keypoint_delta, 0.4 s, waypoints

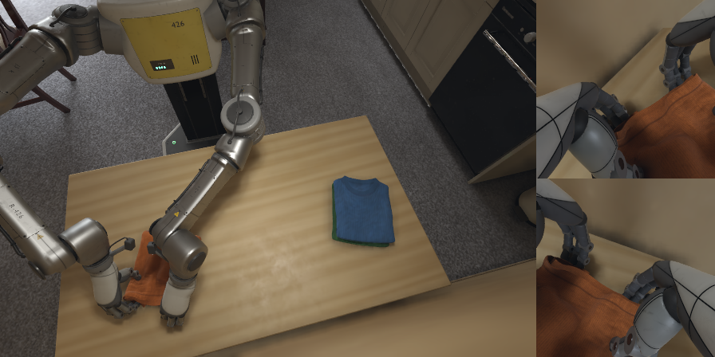R -368 850 77, 18 98 8, -3 9 -100, 55, tips 13 18 134, 24 87 135, 6 91 135, -11 88 131. L -250 850 61, -15 98 12, 21 -9 97, 65, tips 12 -9 134, 25 -89 136, 7 -92 135, -11 -90 132. Base. Camera 871, 0 89 45, 100 0 0

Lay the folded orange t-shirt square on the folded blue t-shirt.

R501501504499502473501498532t501516498i500487499m500488499r500488500 L501503503498498494503499519t501493500i500505500m500507500r500506500 B500500500
